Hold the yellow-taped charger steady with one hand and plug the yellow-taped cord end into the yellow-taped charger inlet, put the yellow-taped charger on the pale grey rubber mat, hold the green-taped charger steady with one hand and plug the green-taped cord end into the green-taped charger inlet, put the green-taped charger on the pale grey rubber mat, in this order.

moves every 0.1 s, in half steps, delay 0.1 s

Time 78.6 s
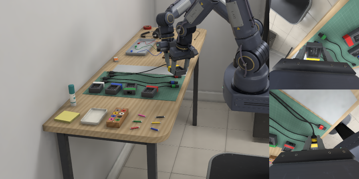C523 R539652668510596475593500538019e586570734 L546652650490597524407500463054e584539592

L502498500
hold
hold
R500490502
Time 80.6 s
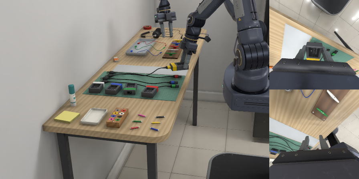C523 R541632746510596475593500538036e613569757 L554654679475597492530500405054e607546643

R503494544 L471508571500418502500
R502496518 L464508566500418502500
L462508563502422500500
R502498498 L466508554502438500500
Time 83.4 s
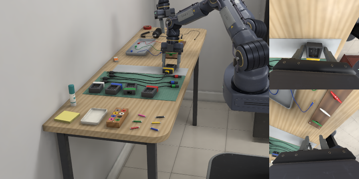C523 R541631756510596476593500538036e613570758 L542665703490597476593500464068e597573667

hold
hold
hold
L502486498
L499472496
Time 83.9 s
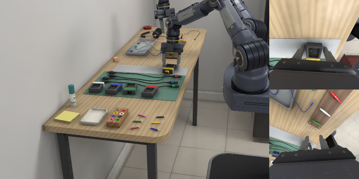C523 R541631756510596476593500538036e613570758 L542665703491597476593500464066e597573667

L491450485500498500500
L478436472500496500500
L456450446500494500500
L435472421500490500500
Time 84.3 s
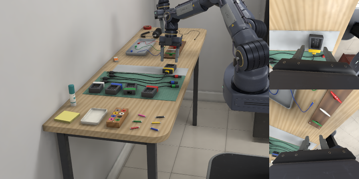C523 R542631756510596476593500538036e613570758 L538655699491597476594500466066e596568664

L425488409500490500500
L419494402500488500496
L422496404500488500500
L422496404500490502500
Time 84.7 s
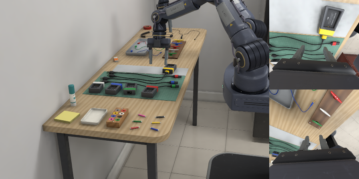C523 R541631755510596476593500538036e613570758 L519652677494597475597500475062e585563655

L421498402500490502500
L422498404500488500500
L419498402500488500500e439516471
L420498404500490500500
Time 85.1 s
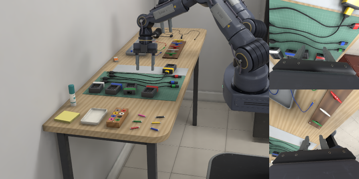C523 R541631755510596476593500538036e613570758 L502652656496597475598500483062e573564648

L430498416500492500500
L445496431500492502500
L469498457
L486498480
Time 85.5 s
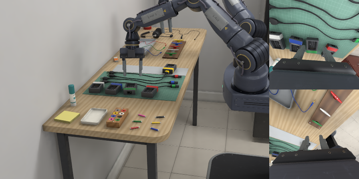C523 R541631755510596476593500538036e613570758 L490652642497597475599500488062e564566642

L497498495498500500500
hold
hold
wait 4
L500510492
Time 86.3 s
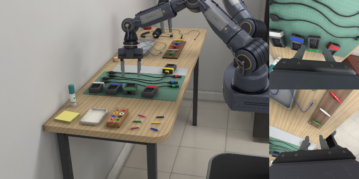C523 R541631756510596476593500538036e613570758 L490652642497596474599500488062e563567642

L499524484
L498540480
L498548480
L499544486
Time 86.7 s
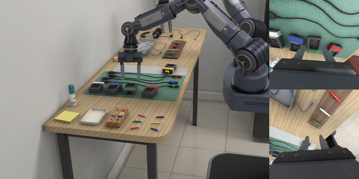C523 R541631755510596476593500538036e613570758 L489657639497596474599500488062e562569642

L501534494
L502518498
L502508498
L502502498
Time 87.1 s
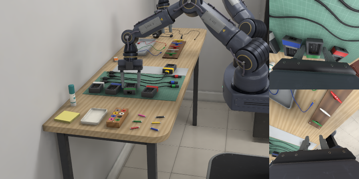C523 R541631756510596476593500538036e613570758 L489665638497596474599500488062e560572642

hold
L502498500502498500460
L502498498502498500460
L500498498500500500460
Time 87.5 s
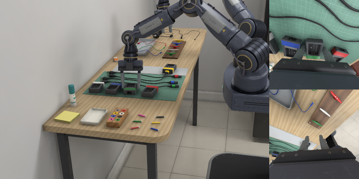C523 R541631756510596476593500538036e613570758 L489665638497597474599500489062e559572642

hold
L502498498500500500460
L502500498500500500490
L502500498500500502490
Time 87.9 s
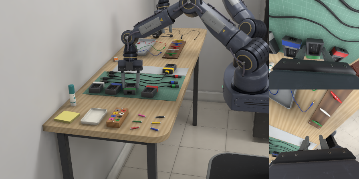C523 R541631756510596476593500538036e613570758 L489665638497597474599500489055e559572642

L502498498500500502490
L502500498500500500500
hold
hold
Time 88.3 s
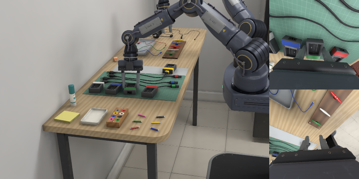C523 R541631756510596476593500538036e613570758 L489665638497597474599500489054e559572642

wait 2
L502490498
R501498496500500500496 L502478498
R502500489500498500500 L502456498
R501502475500494500500 L504442497500502500500
